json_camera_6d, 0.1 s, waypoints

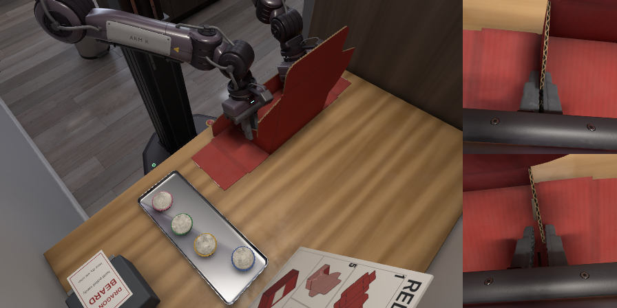R 55 -57 761, 21 71 67, -74 56 -36, 13. L 223 -177 856, 37 77 51, -73 59 -35, 2. Base. Camera 1448, -4 -55 -84
{"right": {"position": [0.055, -0.057, 0.761], "rotation": [0.633, 0.420, -0.650, -0.744, 0.562, -0.362], "gripper": 0.013}, "left": {"position": [0.223, -0.177, 0.856], "rotation": [0.573, 0.241, -0.783, -0.729, 0.587, -0.353], "gripper": 0.002}, "base": [0.000, 0.000, 0.000]}

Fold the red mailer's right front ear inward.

{"right": {"position": [-0.026, -0.121, 0.742], "rotation": [0.621, 0.402, -0.672, -0.744, 0.571, -0.346], "gripper": 0.013}, "left": {"position": [0.221, -0.173, 0.866], "rotation": [0.571, 0.243, -0.784, -0.730, 0.588, -0.350], "gripper": 0.000}, "base": [0.000, 0.000, 0.000]}
